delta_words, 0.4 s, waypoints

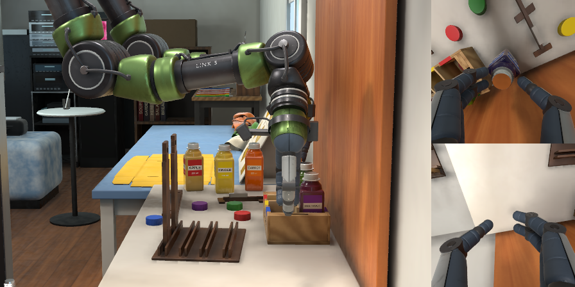R 118 264 1094, 1 100 7, 9 -7 99, 32, tips 0 -25 145, 12 24 147, -12 24 146. L 198 292 1665, -4 100 -6, 58 7 81, 46, tips 0 32 145, 12 -31 147, -12 -31 147. Base. Camera 425, 0 15 99, 100 0 0

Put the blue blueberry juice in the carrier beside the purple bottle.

R right 0 close 1t500500500i500500500m500500500 L right 0 close 17t500492500i500510500m500510500 B500500500
